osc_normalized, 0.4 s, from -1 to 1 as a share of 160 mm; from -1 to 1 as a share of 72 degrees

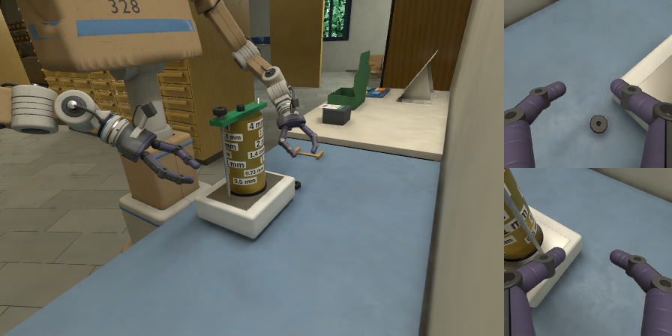R 376 -187 210, 69 44 -58, 53 -85 0, 46, tips 0 -32 146, 0 31 147. L 469 174 134, 62 -51 -59, -63 -77 0, 46, tips 0 32 146, 0 -31 147. Base. Camera 783 -530 461, -52 73 -44, 83 56 -6

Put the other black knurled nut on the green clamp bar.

[-0.001, -0.002, 0.000, 0.000, 0.000, 0.000, 0.27, 0.000, 0.000, 0.000, 0.000, 0.000, 0.000, -0.124, -0.001, -0.323, 0.006, -0.001, 0.084, 0.27, 0.000, 0.000, 0.000, 0.000, 0.000, 0.000, 0.000, 0.000, 0.000]
